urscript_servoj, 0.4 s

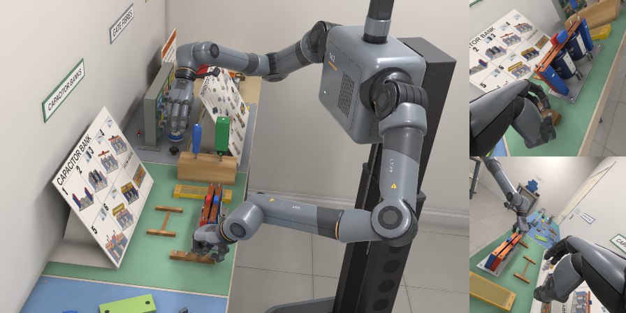R joints 14 50 -8 119 83 -71 -30, 527 -190 244, 9 19 -98, 42 88 21, 59, tips 17 9 124, 27 84 125, 6 84 125, -13 40 66. L joints 15 51 -45 105 53 -39 -9, 513 155 21, 3 -5 -100, -64 77 -5, 5, tips 17 -31 108, 25 -62 109, 6 -44 75, -13 -40 67. Torso joints 803. Base. Camera 799 1281 1056, -25 -82 -52, -97 25 6
servoj([0.2403, 0.8702, -0.1327, 2.0683, 1.4418, -1.2430, -0.5266]) # right
rq_move(99) # right
set_thumb([0.017, 0.009, 0.124]) # right
set_index([0.027, 0.084, 0.125]) # right
set_middle([0.006, 0.084, 0.125]) # right
set_ring([-0.013, 0.040, 0.066]) # right
servoj([0.2654, 0.8853, -0.7932, 1.8365, 0.9164, -0.6837, -0.1553]) # left
rq_move(240) # left
set_thumb([0.017, -0.031, 0.108]) # left
set_index([0.025, -0.062, 0.109]) # left
set_middle([0.006, -0.044, 0.075]) # left
set_ring([-0.013, -0.040, 0.067]) # left
set_torso([0.803])
set_base([0.000, 0.000, 0.0000])

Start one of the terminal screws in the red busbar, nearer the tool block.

rq_move(98) # right
set_thumb([0.017, 0.008, 0.123]) # right
set_index([0.027, 0.085, 0.125]) # right
servoj([0.2654, 0.8820, -0.7953, 1.8308, 0.9168, -0.6802, -0.1581]) # left
rq_move(252) # left
set_thumb([0.017, -0.036, 0.108]) # left
set_index([0.025, -0.057, 0.109]) # left
set_base([0.000, 0.000, -0.0003])
